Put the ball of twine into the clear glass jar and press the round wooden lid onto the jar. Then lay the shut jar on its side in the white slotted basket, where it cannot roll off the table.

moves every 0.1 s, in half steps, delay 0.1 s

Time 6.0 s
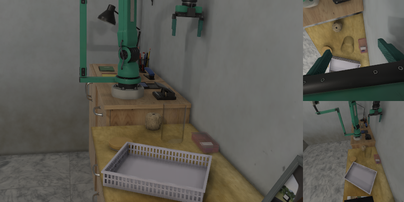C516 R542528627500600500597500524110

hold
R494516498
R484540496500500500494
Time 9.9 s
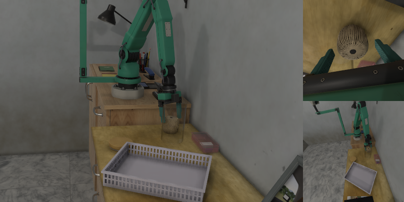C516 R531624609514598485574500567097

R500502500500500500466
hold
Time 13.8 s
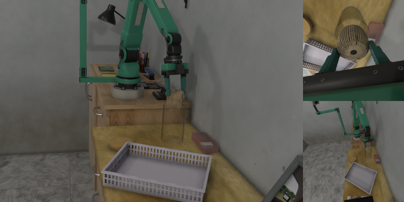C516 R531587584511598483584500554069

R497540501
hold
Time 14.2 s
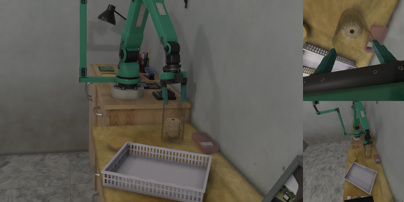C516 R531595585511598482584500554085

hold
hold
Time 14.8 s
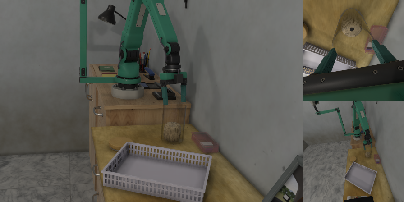C516 R531595585511598482584500554085

hold
R484482492502506501506
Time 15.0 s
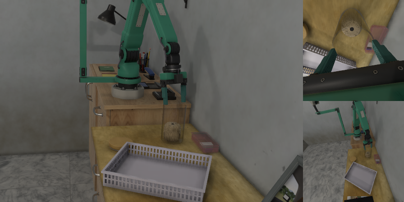C516 R531595585511598482584500554085

R463466484504512501517
R431462469506522502500
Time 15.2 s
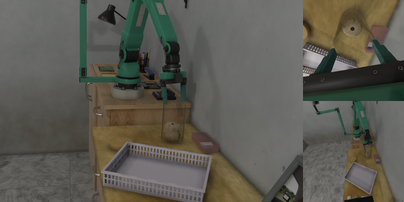C516 R530594584511598483585500553086

R403472456507530505514
R385490449509536504500
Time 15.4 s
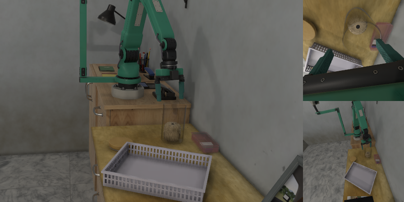C516 R524590581509598483588500547110

R377508446511538504500
R375526445511536504500
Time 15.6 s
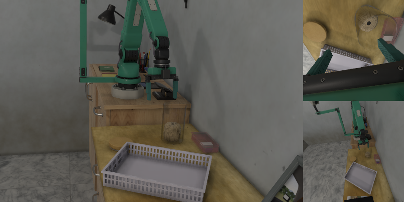C516 R514590577506599485593500538110

R375540445511536504500
R381554447512534502500
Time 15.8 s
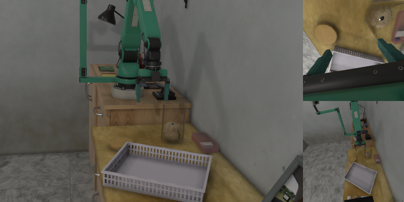C516 R504592572503599488596500527110

R388566452512532502500
R399582456512528502500
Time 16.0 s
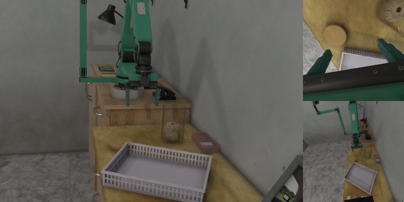C516 R494596568502600492598500518110

R411596463510524502500
R429608472510520502500
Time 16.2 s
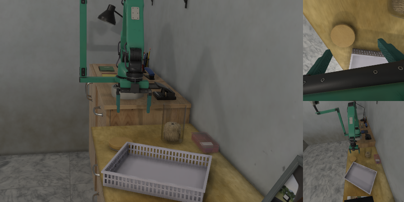C516 R486603564500600495600500510110

R448612480508514501500
R468598488506508500500
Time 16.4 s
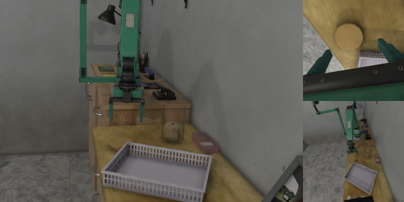C516 R480612562500600498600500504110

R483578493
R494546498500502500500
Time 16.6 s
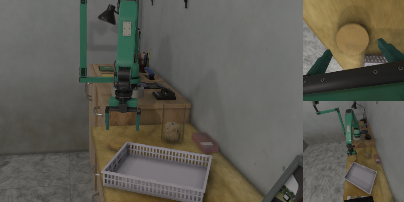C516 R477621561500600500600500502110

R498522499
hold
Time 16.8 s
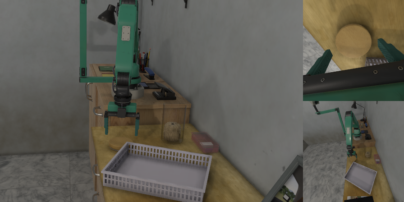C516 R477625561500600500600500501110

hold
hold
R502520501
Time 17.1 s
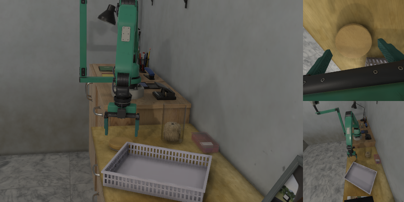C516 R477625561500600500600500501110

R504540500
R504550500
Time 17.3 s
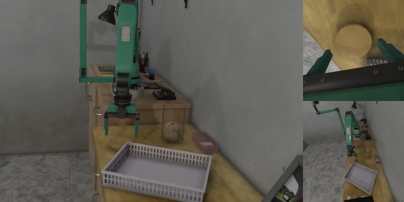C516 R477626561500600500600500501110

R503546499
R500530500
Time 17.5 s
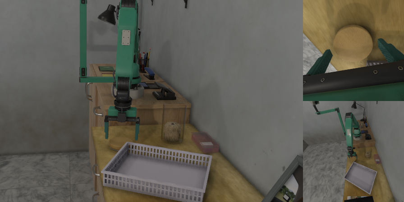C516 R477630561500600500600500501110

R500516500
hold
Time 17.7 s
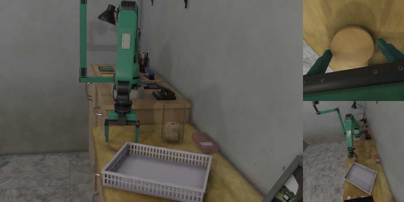C516 R477633561500600500600500501110

R500500500500498500470
R500500500
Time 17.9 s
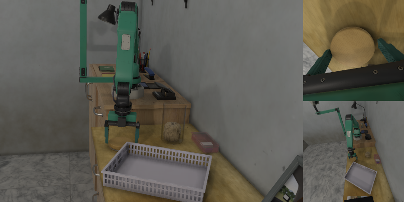C516 R477634561500600500600500501110

hold
hold
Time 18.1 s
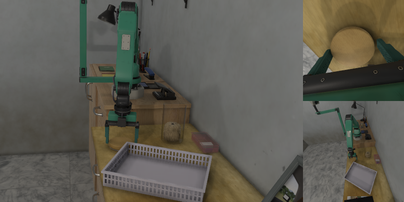C516 R477634561500600500600500502098

hold
hold
R502474501
